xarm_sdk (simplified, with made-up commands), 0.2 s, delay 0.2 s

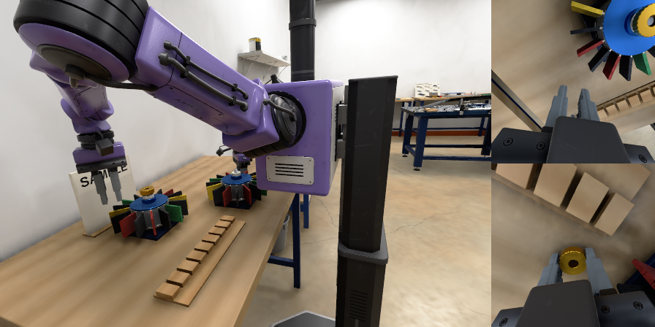R 356 -211 866, 0 0 -100, -68 73 0, 37. L 429 331 1017, 0 0 -100, -60 -80 0, 19. Base. Camera -92 664 1231, 42 -86 -29, -90 -42 -7
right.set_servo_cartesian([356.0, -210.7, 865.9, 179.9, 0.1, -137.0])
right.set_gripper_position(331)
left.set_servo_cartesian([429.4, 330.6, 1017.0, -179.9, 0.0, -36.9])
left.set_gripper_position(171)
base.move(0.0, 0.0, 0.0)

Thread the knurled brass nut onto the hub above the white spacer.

right.set_servo_cartesian([352.5, -201.4, 929.2, 179.9, 0.0, -133.0])
right.set_gripper_position(240)
left.set_servo_cartesian([429.5, 330.6, 1017.0, -179.9, 0.0, -36.9])
